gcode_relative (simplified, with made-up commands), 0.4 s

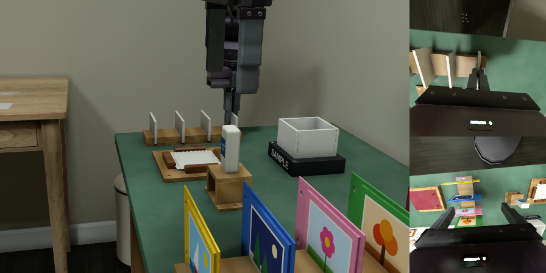R 418 -253 256, 0 0 -100, 0 100 0, 110. L 592 267 50, -1 0 -100, 100 -1 -1, 4. Base. Camera 253 -773 355, 24 92 -31, 97 -25 3

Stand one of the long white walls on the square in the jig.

T2 G91 G1 X-0.4 Y0.0 Z40.7 A0.0 B0.0 C0.0 S0.0
